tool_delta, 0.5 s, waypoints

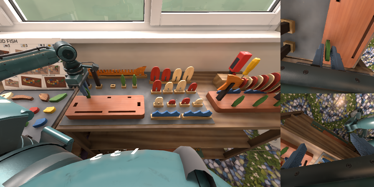R 459 189 36, 0 100 1, -68 1 -74, 110. L -279 365 378, -1 100 0, 1 0 -100, 17. Base. Head 22 45. Camera 1174, 0 71 71, 100 0 0

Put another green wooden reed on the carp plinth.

R500500500 L500500474500500500500 B500500500
